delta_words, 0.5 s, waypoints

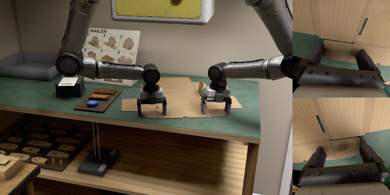R 293 614 1317, -3 100 0, 100 3 4, 94. L 20 614 1303, 3 100 0, 100 -3 5, 94. Base. Camera 1468, 0 39 92, 100 1 0

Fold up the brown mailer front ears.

R left 8 up 6 tipright 6 L right 9 up 5 away 1 tipleft 5 B500500499
